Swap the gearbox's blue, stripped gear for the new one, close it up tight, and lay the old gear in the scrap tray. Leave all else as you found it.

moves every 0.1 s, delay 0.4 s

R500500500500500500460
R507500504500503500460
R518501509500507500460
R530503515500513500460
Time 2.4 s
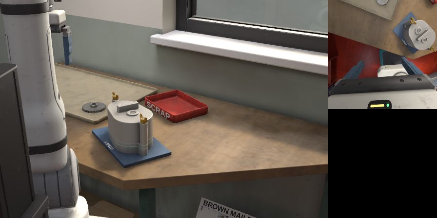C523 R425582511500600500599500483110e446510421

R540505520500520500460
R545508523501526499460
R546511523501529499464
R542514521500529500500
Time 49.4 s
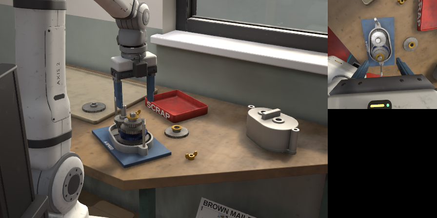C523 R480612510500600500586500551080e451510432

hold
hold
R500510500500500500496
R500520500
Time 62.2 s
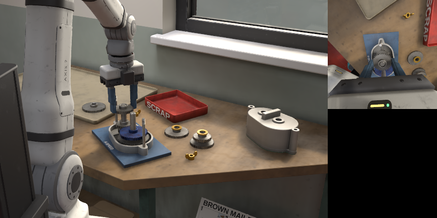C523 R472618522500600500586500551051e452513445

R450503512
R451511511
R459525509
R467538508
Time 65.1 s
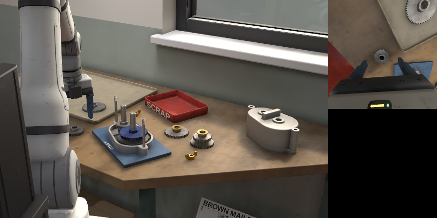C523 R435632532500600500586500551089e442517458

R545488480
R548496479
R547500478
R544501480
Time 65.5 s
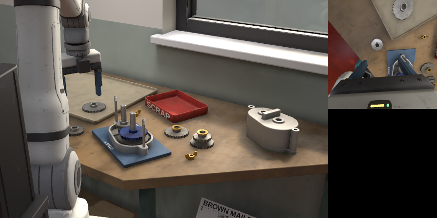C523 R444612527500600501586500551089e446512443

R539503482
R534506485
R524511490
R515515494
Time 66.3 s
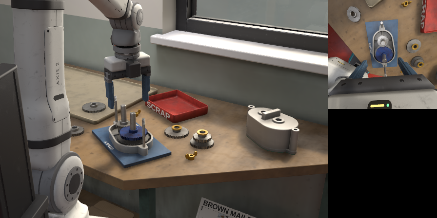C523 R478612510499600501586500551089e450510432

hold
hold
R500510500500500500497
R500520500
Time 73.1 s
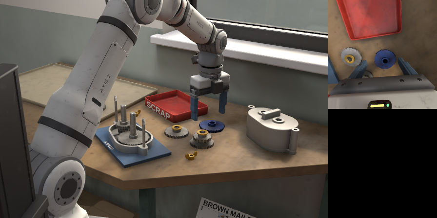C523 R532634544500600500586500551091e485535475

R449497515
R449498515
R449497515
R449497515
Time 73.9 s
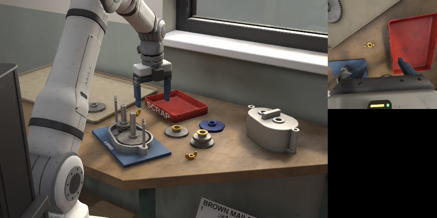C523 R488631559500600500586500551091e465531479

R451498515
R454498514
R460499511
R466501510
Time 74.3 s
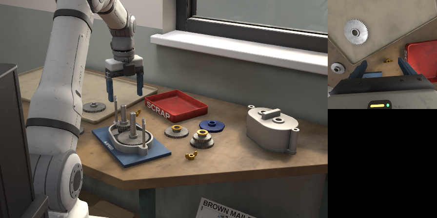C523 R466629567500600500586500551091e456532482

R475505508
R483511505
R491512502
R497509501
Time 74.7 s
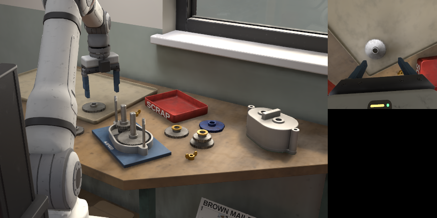C523 R448629573500600500586500551091e447535487

R500505500
hold
hold
hold
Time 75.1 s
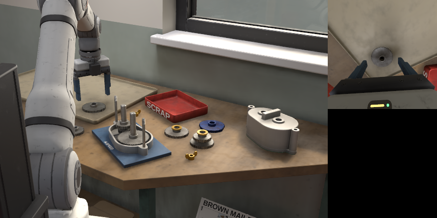C523 R441633576500600500586500551091e444538490

R500507499500500500495
R500515499
R500517499
R500514499
R500510499
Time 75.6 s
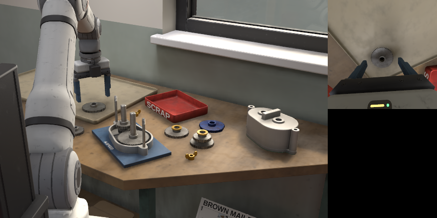C523 R441634576500600500586500551091e444538490

R500507499
R501504499
R501501500
hold
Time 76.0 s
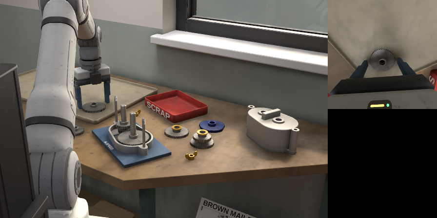C523 R441640575500600500586500551086e444540492

hold
R500499500500500500460
R500499500500500500460
R500500500500500500460
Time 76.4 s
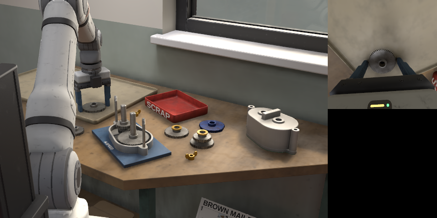C523 R441643575500600500586500551086e444540492

R500500500500500500460
R500500500500500500490
R500500500500500500490
R500500500500500500490
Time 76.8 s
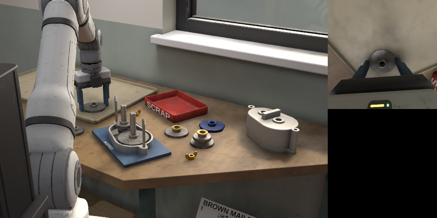C523 R441642575500600500586500551074e444540492

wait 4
R500488499
R501476498
R506465490
R512461481
R517461472
R520465467
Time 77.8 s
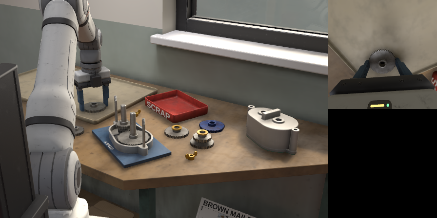C523 R441641575500600499586500551074e444540492

R522467465
R523468465
R524473463
R525478460
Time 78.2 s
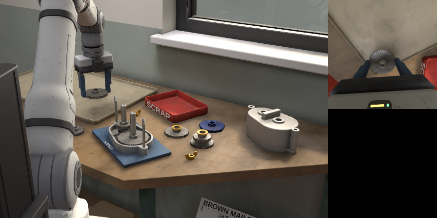C523 R446626568500600500586500551074e446530481

R526486459
R526492459
R525497462
R524498464
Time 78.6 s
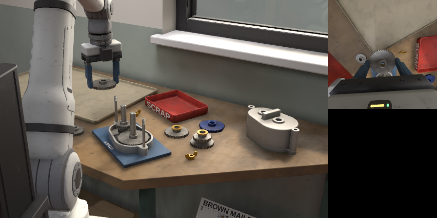C523 R455613552500600500586500551074e449520465

R522498466
R520498468
R518499471
R517499474
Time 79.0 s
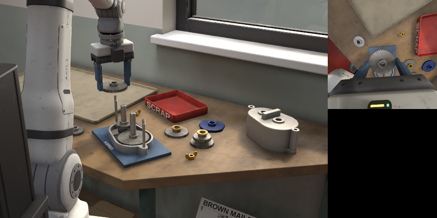C523 R465609534499600500586500551074e451514449

R515501477
R513504480
R510509485
R506512491
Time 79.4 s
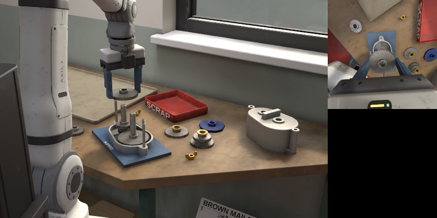C523 R474609519499600500586500551074e451511437

R503513496
R500512498
R500510500
R500507500
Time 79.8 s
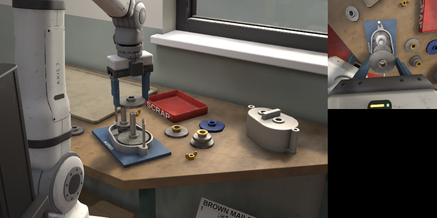C523 R479611510499600500586500551074e450510432

R500503500
hold
hold
R500508500
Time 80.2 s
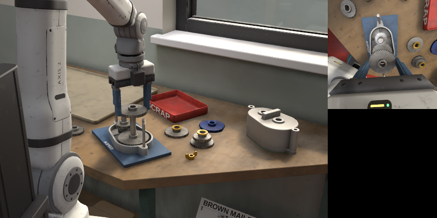C523 R479616509500600500586500551074e451511434

R500518500
R500523501
R500523500
R500520500
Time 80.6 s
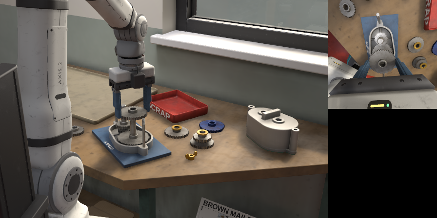C523 R479618509500600500586500551074e451511435

R500516500
R500511500
R500507500
R500503500
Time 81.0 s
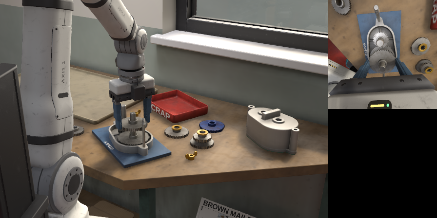C523 R479627509500600500586500551074e453512440

hold
hold
R500502500500500500512
hold
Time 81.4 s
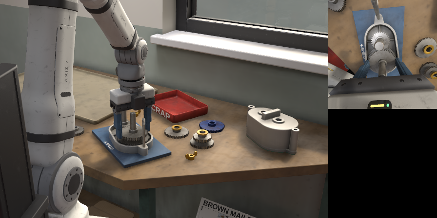C523 R479632509500600500586500551074e455513443

R500501500
R500500500
R500497500
R500493500
R500485500
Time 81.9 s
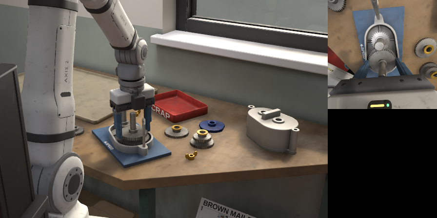C523 R479633509500600500586500551079e455513443

R500475500
R500464499
R497457501
R483462507
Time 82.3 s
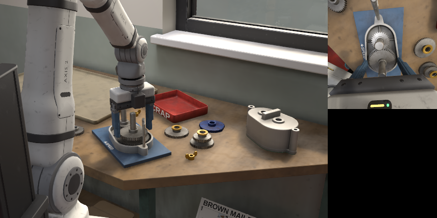C523 R479631509500600500586500551086e454512443

R469473514
R459487519
R454496521
R452501521
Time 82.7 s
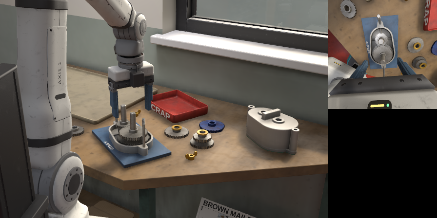C523 R478615510500600500586500551086e451511434

R452502521
R454508521
R457516520
R466526516
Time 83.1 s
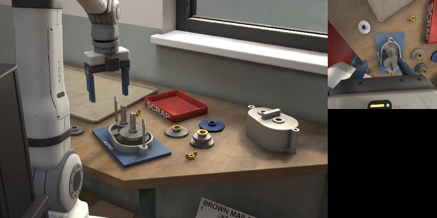C523 R460609519500600500586500551086e448511435

R475534511
R482536508
R487533506
R491527504
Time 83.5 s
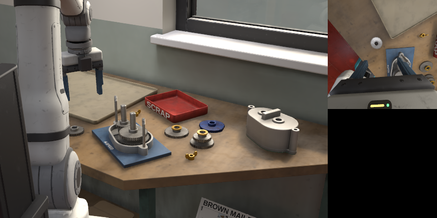C523 R442614529500600499586500551086e445512444

R495521502
R498515501
R499510500
R500505500
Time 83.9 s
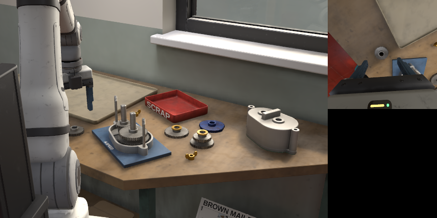C523 R435629532500600499586500551086e443516455

hold
hold
hold
R500508500500500500478
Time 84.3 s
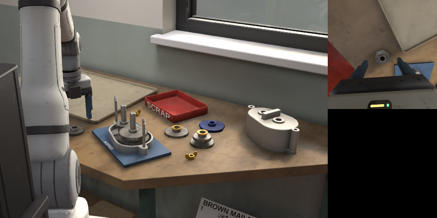C523 R434635533500600500586500551086e442518460

R500515500
R500517500
R500514500
R500510500
R500507500
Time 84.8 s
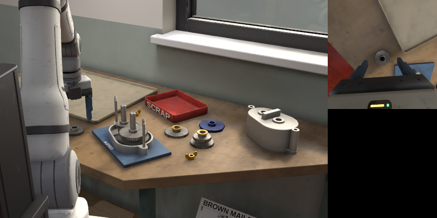C523 R434636532500600500586500551086e442518461

R500504499
hold
hold
hold
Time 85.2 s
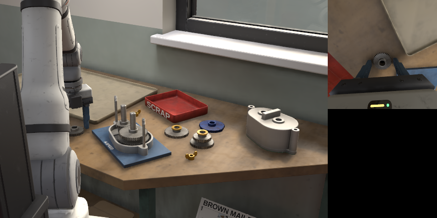C523 R434642533500600500586500551064e441520465

R500499500501500500460
R500499500501500500460
R500500500500500500460
R500500501500500500460
R500500501500500500490
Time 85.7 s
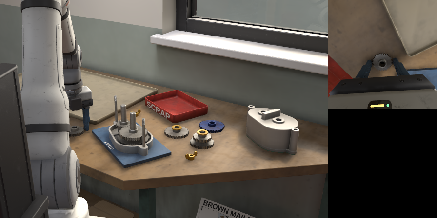C523 R434644532500600500586500551064e441520465

R500500500500500500490
R500500500500500500490
hold
hold
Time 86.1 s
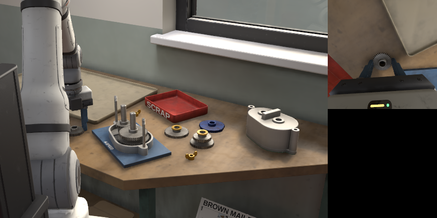C523 R434643532500600500586500551052e441520465

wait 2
R500488500
R502474499
R508462497
R514456496
R520454496
R525455494
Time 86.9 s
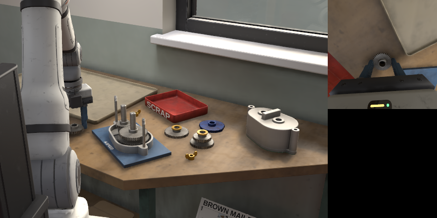C523 R434640533500600500586500551051e441520464

R528460494
R529467493
R532479493
R535490492
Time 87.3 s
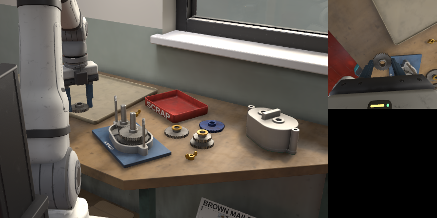C523 R441621531500600500586500551051e444515452

R535496492
R533498493
R530501493
R526504494
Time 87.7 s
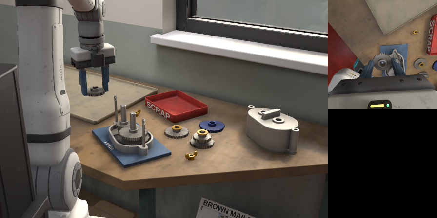C523 R454609527499600500586500551051e447512442

R519508496
R512512497
R505514499
R502513500
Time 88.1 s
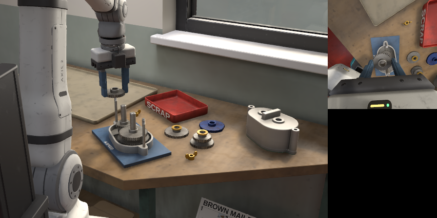C523 R468609523499600500586500551051e450512440

R500511500
R500508500
hold
hold
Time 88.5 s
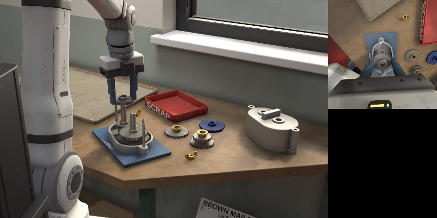C523 R472615522500600500586500551051e452512442

hold
R500507500
R500514500
R500517500
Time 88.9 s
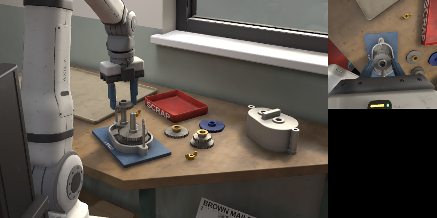C523 R472618522500600500586500551051e452512443

R500516499
R500514499
R500512500
R500508500
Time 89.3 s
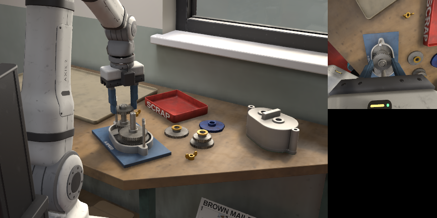C523 R472622522500600500586500551051e452513445

R500505500
R500502500
R500502500
hold
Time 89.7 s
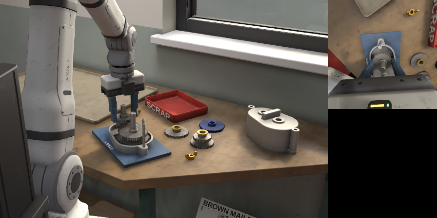C523 R472628522500600500586500551051e453514448

hold
R500502500500500500530
R500501500
hold
R500500500
R500498500
R500494500
R500484499
R501473499
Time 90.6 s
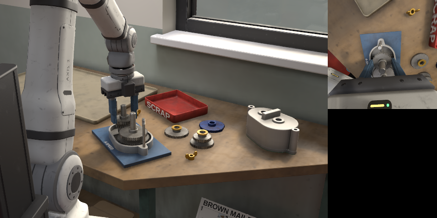C523 R472628522500600500586500551051e453514449

R504461499
R511458499
R528473498
R546492498
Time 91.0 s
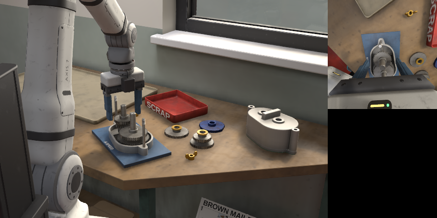C523 R472623522500600500586500551081e453513447

R555502498
R555504497
R554508496
R553513497
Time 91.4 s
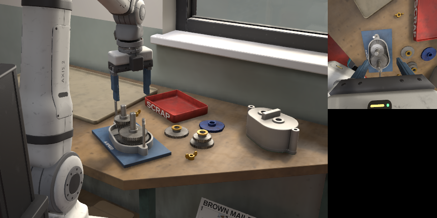C523 R481610521500600501586500551081e452512440

R550519497
R544523497499500499500
R537525498
R530525499
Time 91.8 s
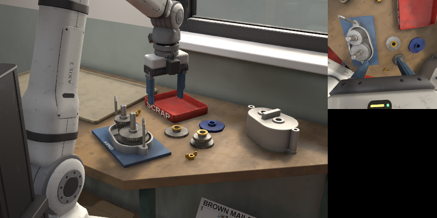C523 R504612519499600501586501551081e460514445

R521523499
R513521499
R506516500
R502511500
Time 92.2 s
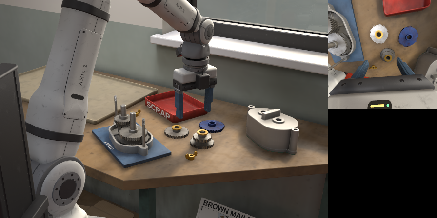C523 R522622517499600500586501551081e471518452

hold
hold
R500500500
hold
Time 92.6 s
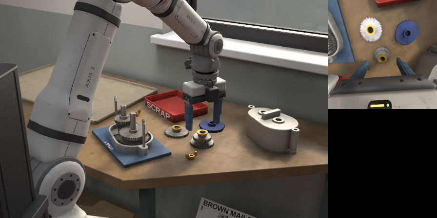C523 R527630516499600500586501551081e476521456

R500502500500500500495
R500511500
R500520501
R500523501
R499521500
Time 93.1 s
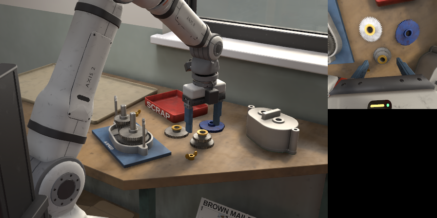C523 R527631516500600500586500551081e477522457

R499516500
R500511500
R500505500
R500501500
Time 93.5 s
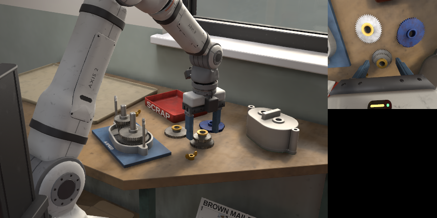C523 R527638517500600500586500551076e479524459

hold
hold
R500500500500500500460
R500500500500500500460
